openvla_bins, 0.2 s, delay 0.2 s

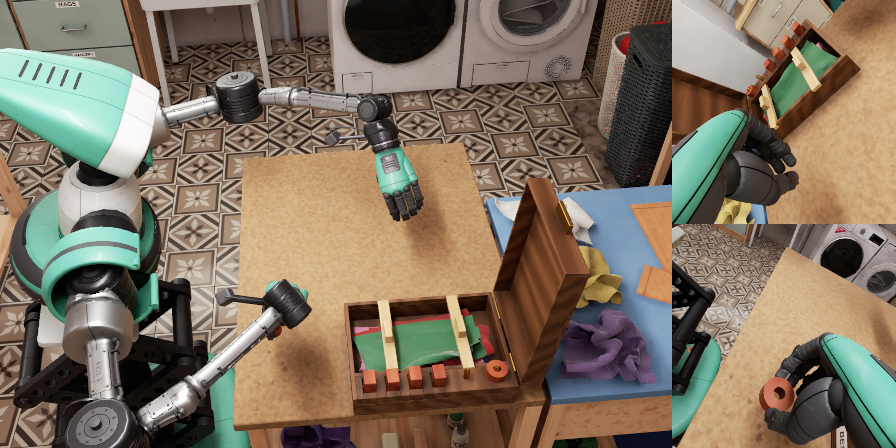R -121 189 1341, -16 70 69, 3 -70 71, 30, tips 15 24 124, 21 70 125, 4 68 125, -12 63 121, -28 65 110. L 132 -25 1495, 28 71 65, -11 -65 75, 4, tips 15 -38 125, 21 -56 125, 4 -56 125, -12 -57 121, -27 -59 109. Base. Camera 1171, -4 -72 -70

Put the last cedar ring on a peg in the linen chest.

140 130 122 129 145 145 41 128 128 128 128 128 128 128 128 128 128 128 128 128 128 128 128 128 128 128 128 128 10 128 128 128 128 128 128 128 128 128 128 128 128 128 128 128 128 128 128
